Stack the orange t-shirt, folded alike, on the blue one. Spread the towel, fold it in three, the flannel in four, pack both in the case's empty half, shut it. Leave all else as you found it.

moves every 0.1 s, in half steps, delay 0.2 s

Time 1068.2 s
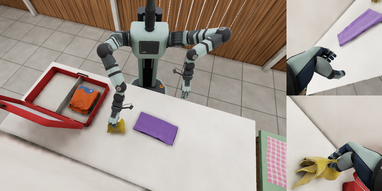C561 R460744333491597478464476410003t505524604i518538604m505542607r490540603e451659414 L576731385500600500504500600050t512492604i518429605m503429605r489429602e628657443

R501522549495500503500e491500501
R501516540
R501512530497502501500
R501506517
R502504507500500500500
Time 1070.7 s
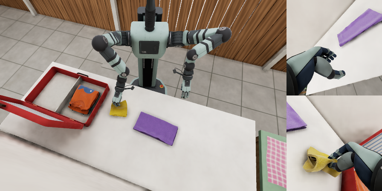C561 R461751372493598481464480409003t505524604i518538604m505542607r490540603e446651420 L576731385500600500504500600050t512492604i518429605m503429605r489429602e628657443

hold
hold
R499486496503502499500
R499466489505504497500e482480521
R499450478505506497500
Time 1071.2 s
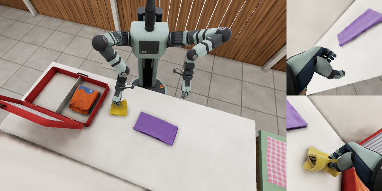C561 R461750372493598483463481409003t505524604i518538604m505542607r490540603e446650421 L576731385500600500504500600050t512492604i518429605m503429605r489429602e628657443

R496448473505508497500
R497452465505510497500
R499462460503514499500
R499472453500516500500r500496498
R499478447500518500500
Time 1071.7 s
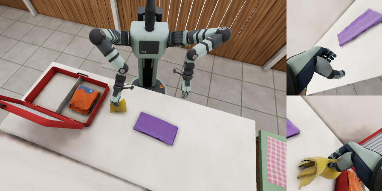C561 R460738365494599487455486412003t504524604i518537604m505542607r490540603e445645426 L576731385500600500504500600050t512492604i518429605m503429605r489429602e628657443

R496484442500520500500
R498488438500522500500
R496492435500522500500
R498498438499520502500
R497502440497518501500
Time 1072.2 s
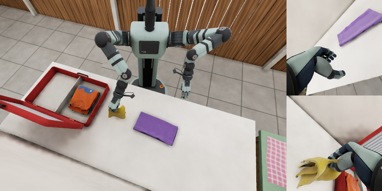C561 R460734349492599489440486421002t503524604i518537604m505541607r489539603e454649420 L576731385500600500504500600050t512492604i518429605m503429605r489429602e628657443

R497504440497516501500
R498506444497514503500
R498508451497512503500
R498508461497510503500
R498506474
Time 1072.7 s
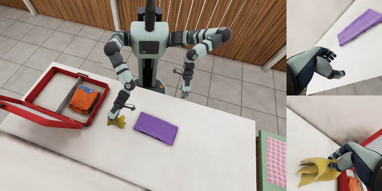C561 R459735334489599489430484430002t503524604i518537604m505541607r489539603e465659412 L576731385500600500504500600050t512492604i518429605m503429605r489429602e628657443

R497504489497504501500
hold
hold
hold
hold
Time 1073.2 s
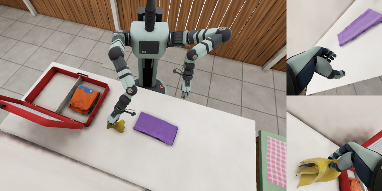C561 R459735330487598488428483433002t503524604i518536604m505541607r489539603e468663411 L576731385500600500504500600050t512492604i518429605m503429605r489429602e628657443

hold
hold
hold
hold
hold
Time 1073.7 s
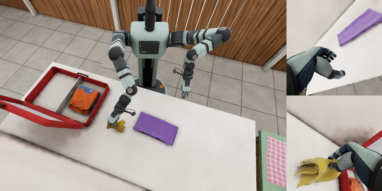C561 R459735330487598488428482433002t503524604i518536604m505541607r489539603e468663411 L576731385500600500504500600050t512492604i518429605m503429605r489429602e628657443

hold
hold
hold
hold
R511500485500502500500
